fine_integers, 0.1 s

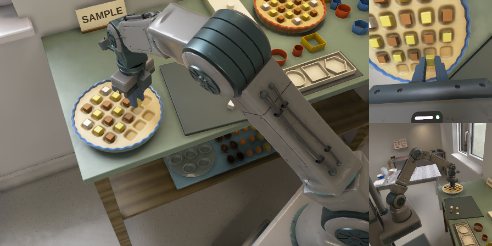R 620 36 71, 0 1 -100, 16 -99 -1, 17. Camera 107 407 829, 40 -43 -81, -73 -68 1
62043,3648,7063,-31232,-2522,-57,1681

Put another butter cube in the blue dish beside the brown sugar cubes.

62050,3655,6149,-31237,-2535,-55,1553
